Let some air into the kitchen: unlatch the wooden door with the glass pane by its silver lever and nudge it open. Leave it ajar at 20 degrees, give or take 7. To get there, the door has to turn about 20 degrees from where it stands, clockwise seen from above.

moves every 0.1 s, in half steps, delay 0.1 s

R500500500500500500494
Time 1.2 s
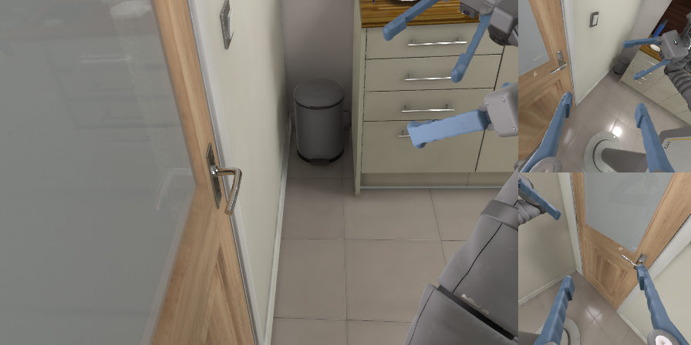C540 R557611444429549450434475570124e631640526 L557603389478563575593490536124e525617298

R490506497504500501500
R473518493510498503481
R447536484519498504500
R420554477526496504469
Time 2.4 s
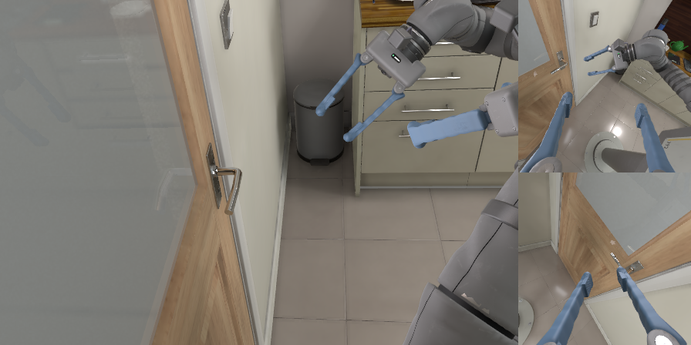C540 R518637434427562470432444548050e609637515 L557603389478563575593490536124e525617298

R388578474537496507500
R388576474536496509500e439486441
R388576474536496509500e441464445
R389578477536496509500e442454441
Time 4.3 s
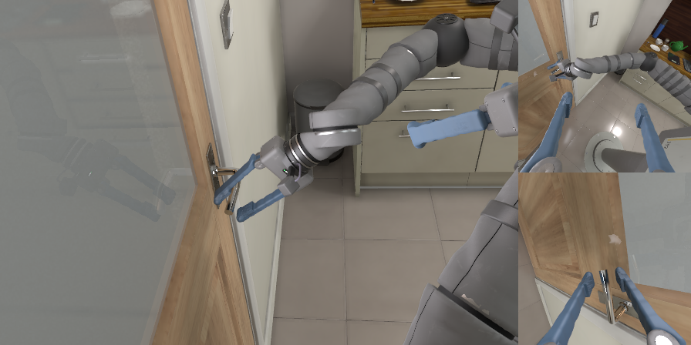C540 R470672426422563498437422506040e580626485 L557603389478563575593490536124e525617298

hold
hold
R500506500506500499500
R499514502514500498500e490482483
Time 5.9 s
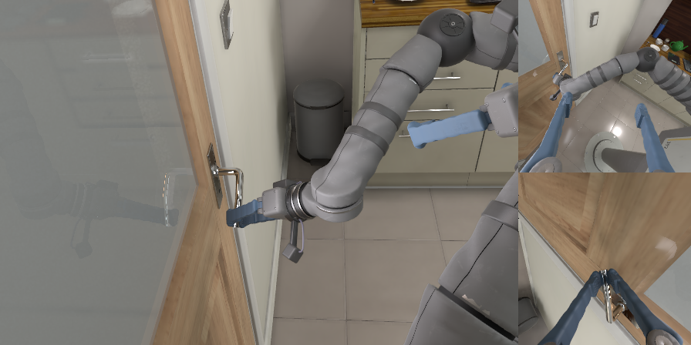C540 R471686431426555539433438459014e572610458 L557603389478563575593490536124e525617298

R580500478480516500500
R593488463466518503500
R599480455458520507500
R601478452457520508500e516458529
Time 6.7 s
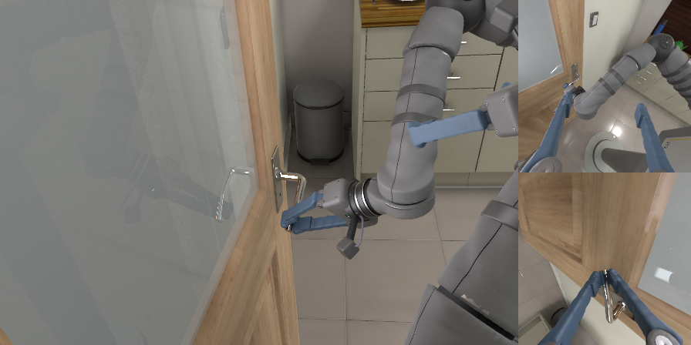C540 R500679419429562534433426494014e576596462 L557603389478563575593490535124e525617298

R588480450465518511500e513454485
R576482456469516509500e509468487
R557488465475512507500
R540492475481508506500
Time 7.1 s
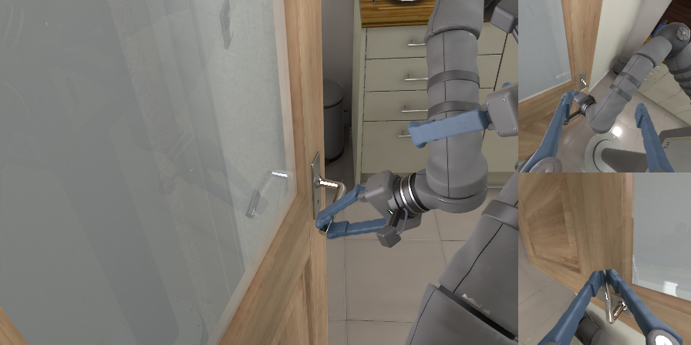C540 R516674410427563529440422517014e578588460 L557603389478563575593490536124e525617298

R524498483488504503500
hold
hold
R500504497496502499500
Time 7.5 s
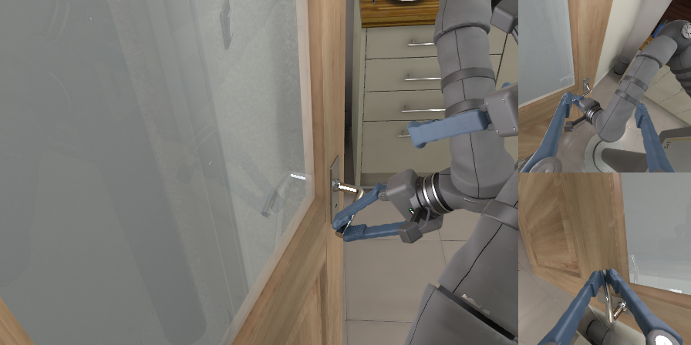C540 R521672407426562527443422524014e579586459 L557603389478563575593490536124e525617298

hold
R500500500500500500500
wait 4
R500500500500500500535
hold
hold
hold
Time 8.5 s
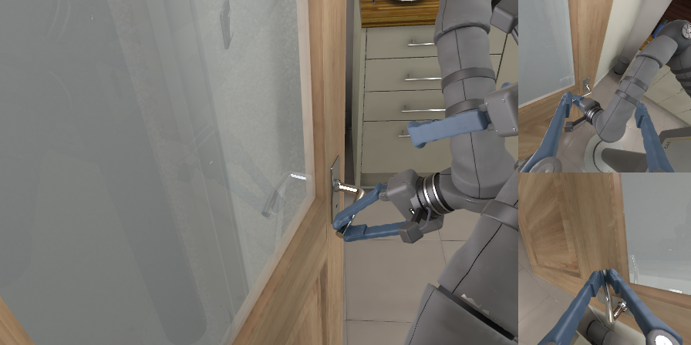C540 R521672407426562527443422524016e579586459 L557603389478563575593490536124e525617298

hold
hold
R508494496497500500500
R524482490496502499500
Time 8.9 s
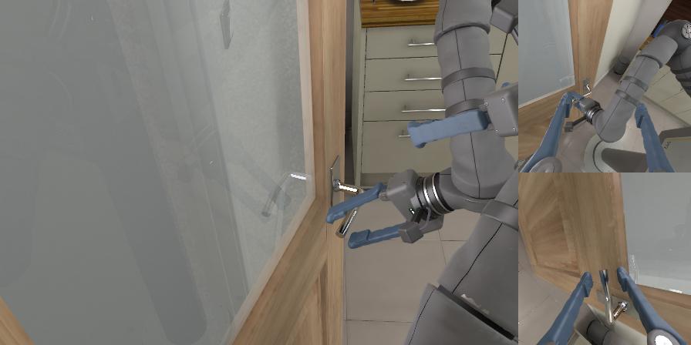C540 R521672407426562527443422524049e579586459 L557603389478563575593490536124e525617298

R547462482
R570442474
R581432470
R573438474
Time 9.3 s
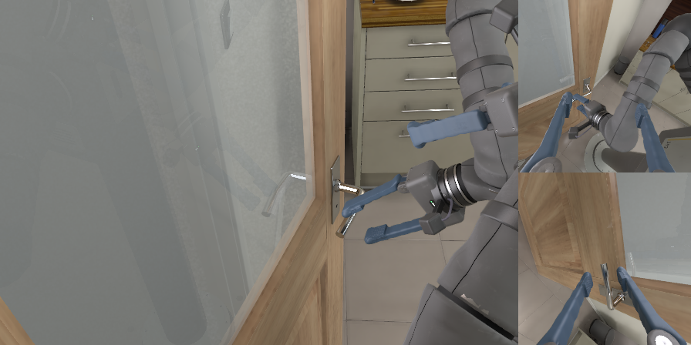C540 R530665404427563526443422526049e581582458 L557603389478563575593490536124e525617298

R553456481
R529476491
hold
hold
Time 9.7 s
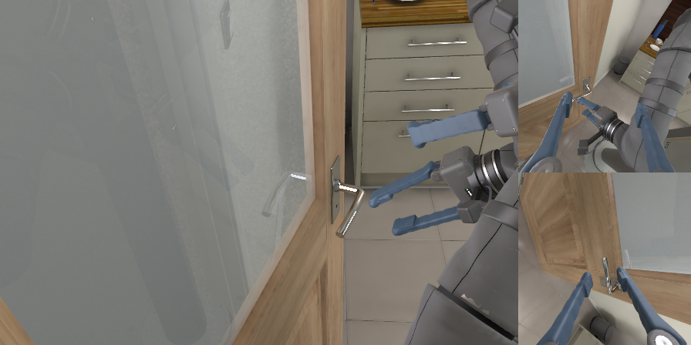C540 R539657400427563526443422526049e584574455 L557603389478563575593490536124e525617298

hold
hold
hold
hold
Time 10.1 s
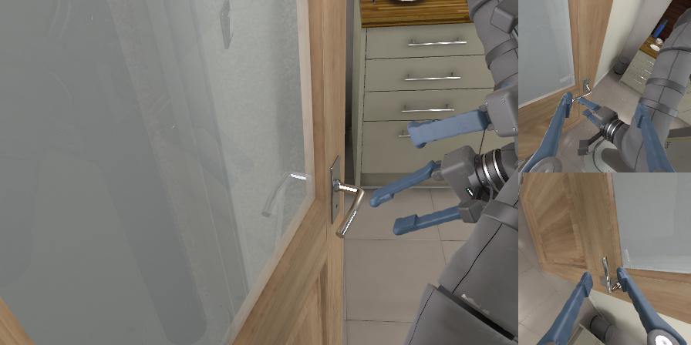C540 R539657401427563526443422526049e584574455 L557603389478563575593490536124e525617298

hold
hold
hold
hold
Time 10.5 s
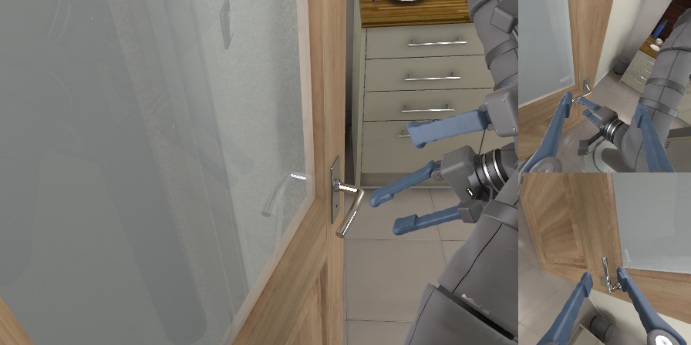C540 R539657401427563526443422526049e584574455 L557603389478563575593490536124e525617298

done
